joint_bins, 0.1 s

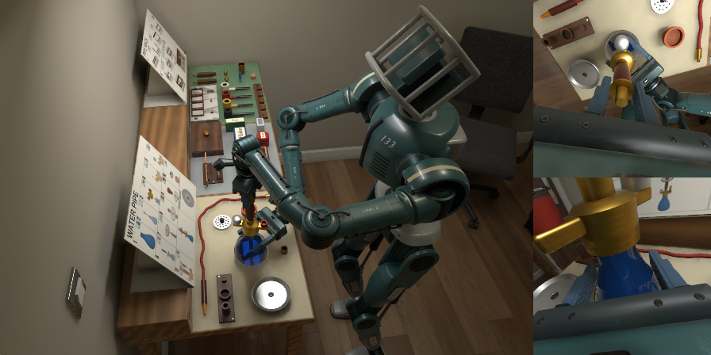R joints 64 18 -122 90 -41 -61 -55, 507 32 94, 86 49 -17, 49 -87 1, 76. L joints 89 14 -81 79 87 -98 -147, 499 26 284, -1 1 -100, -52 -85 0, 33. Torso joints 480. Base. Camera 563 926 1291, -9 -70 -71, -99 13 0

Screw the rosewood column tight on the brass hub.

128 128 128 128 128 128 128 157 128 128 128 128 128 128 116 0 128 128 128 128
